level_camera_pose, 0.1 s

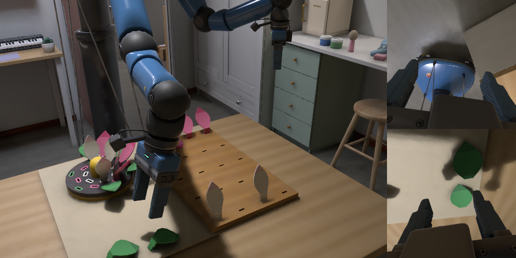R -110 486 626, -25 95 -17, 57 0 -82, 62. L 296 420 1359, 0 100 0, -19 0 -98, 94. Base. Camera 581, -1 45 89, 100 3 0
R472622406475595483557500418062 L574605590500600500481500402094 B500500500

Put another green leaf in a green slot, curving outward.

R473621407475595482557500418062 B488473500
